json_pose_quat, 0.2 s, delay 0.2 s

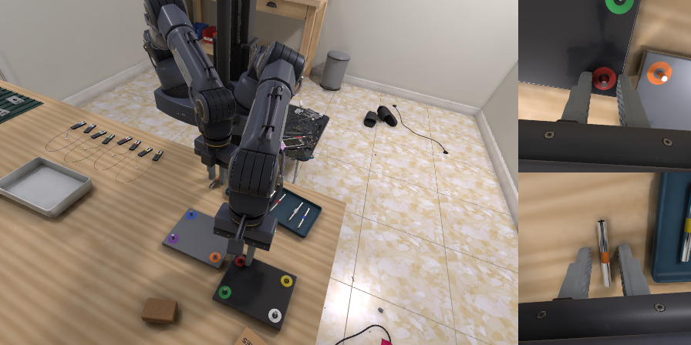R 480 199 12, 0 0 -100, 23 97 0, 26. L 688 345 27, 11 0 -99, 1 -100 0, 24. Camera 967 420 548, -71 -15 -69, -30 95 10
{"right": {"position": [0.480, 0.199, 0.012], "rotation": [0.002, 0.115, 0.993, 0.002], "gripper": 0.026}, "left": {"position": [0.688, 0.345, 0.027], "rotation": [0.001, 0.999, 0.007, 0.053], "gripper": 0.024}}

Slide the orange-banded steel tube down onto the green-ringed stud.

{"right": {"position": [0.480, 0.199, 0.013], "gripper": 0.000}, "left": {"position": [0.688, 0.345, 0.025], "gripper": 0.000}}
